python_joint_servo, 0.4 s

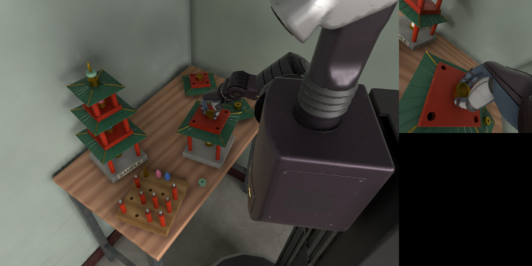R joints -48 31 39 128 27 -63 36, 241 -434 967, 1 1 -100, 80 -61 1, 26, tips 13 19 104, 20 58 105, 5 57 105, -9 36 47, -18 35 43. Torso joints 820. Base. Camera 171 329 1703, 10 -67 -74, -99 -14 0
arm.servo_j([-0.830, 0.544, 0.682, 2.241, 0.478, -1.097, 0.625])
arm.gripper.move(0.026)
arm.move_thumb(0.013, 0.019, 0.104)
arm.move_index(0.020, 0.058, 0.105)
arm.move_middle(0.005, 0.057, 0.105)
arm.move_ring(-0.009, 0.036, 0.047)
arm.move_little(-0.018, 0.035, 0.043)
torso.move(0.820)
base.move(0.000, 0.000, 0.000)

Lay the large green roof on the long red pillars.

arm.servo_j([-0.817, 0.531, 0.655, 2.209, 0.457, -1.067, 0.615])
arm.gripper.move(0.011)
arm.move_thumb(0.014, 0.048, 0.093)
arm.move_index(0.018, 0.043, 0.101)
arm.move_middle(0.005, 0.044, 0.100)
arm.move_ring(-0.009, 0.036, 0.046)
